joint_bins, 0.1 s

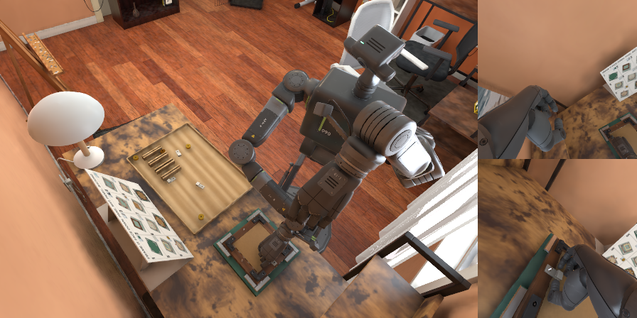R joints 64 9 -93 85 26 -84 95, 493 19 39, 1 -3 -100, 98 -21 1, 13, tips 17 27 106, 17 67 108, 6 43 74, -10 40 65, -22 40 58. L joints 121 -1 -56 33 65 -98 18, 581 35 621, 0 0 -100, -97 25 0, 6, tips 17 -32 106, 18 -62 108, 6 -43 74, -10 -41 66, -22 -39 59. Torso joints 320. Base. Camera 893 35 1145, -53 -27 -81, -56 82 8

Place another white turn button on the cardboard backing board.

130 129 130 132 130 125 127 34 128 128 128 128 128 128 128 128 128 128 128 128 128 128 128 128 128 128 128 128 128 128 15 128 128 128 128 128 128 128 128 128 128 128 128 128 128 128 128 128 128 128
